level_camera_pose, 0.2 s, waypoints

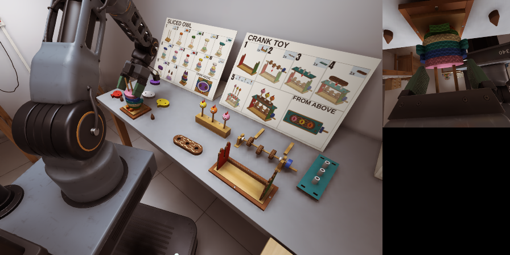R -256 375 649, -41 73 -55, 80 0 -60, 82. Base. Camera 1227, -1 67 75, 100 2 0
R436594412459573445580500440082 B500500500

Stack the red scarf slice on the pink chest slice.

R436594412459573446580500440082
